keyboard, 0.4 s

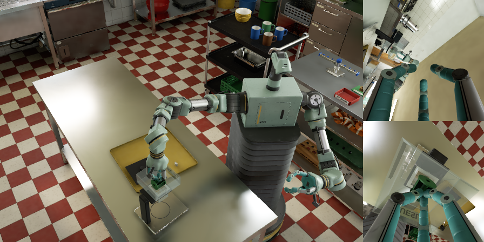R -100 1194 973, -2 100 0, -68 -1 73, 0, tips 0 -9 147, 5 5 146, -6 4 146. L 458 1153 896, -93 -20 -30, 35 -32 -88, 34, tips 0 25 147, 22 -13 147, -22 -12 146. Base. Camera 1453, 0 66 75, 100 0 0

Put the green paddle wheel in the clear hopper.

R> d1 f10 e1 l1
